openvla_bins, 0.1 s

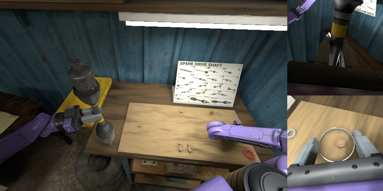R 507 207 754, 75 17 64, 41 64 -65, 81. L -184 74 526, 97 -19 17, -25 -69 68, 25. Base. Head -23 45. Camera 714, 0 -71 -71

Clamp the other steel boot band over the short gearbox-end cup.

128 127 127 128 128 128 192 128 128 128 128 128 128 39 128 128 128 128 128
